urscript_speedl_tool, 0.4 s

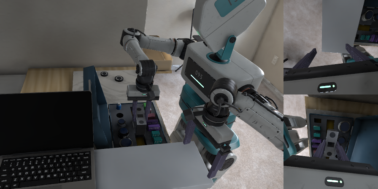R 63 718 770, 0 100 1, -99 0 -14, 42. L 245 602 485, 0 100 0, -41 0 91, 128. Base. Camera 1749, 6 61 79, 100 -10 0

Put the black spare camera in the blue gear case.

speedl(in_tool([0.095, -0.022, 0.103, -0.01, 0.00, -0.12]), a=5) # right
rq_move(192) # right
speedl(in_tool([0.000, 0.000, 0.000, 0.00, 0.00, 0.00]), a=5) # left
rq_move(0) # left
set_base([0.000, 0.000, 0.000])
